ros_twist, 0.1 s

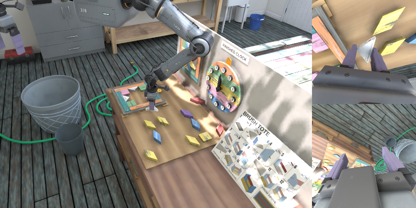R 529 -77 635, 0 0 -100, 0 -100 0, 94. L 32 281 99, 0 0 -100, 96 29 0, 39. Base. Camera 1057 757 1034, -71 -31 -63, -41 91 1

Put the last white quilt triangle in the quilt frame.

right_twist: {linear: {x: 0.000, y: 0.000, z: 0.000}, angular: {x: 0.00, y: 0.00, z: 0.00}}
right_gripper: {position: 0.094}
left_twist: {linear: {x: -0.153, y: -0.231, z: -0.001}, angular: {x: 0.00, y: 0.00, z: 1.55}}
left_gripper: {position: 0.028}
cmd_vel: {linear: {x: 0.000, y: 0.000}, angular: {z: 0.00}}
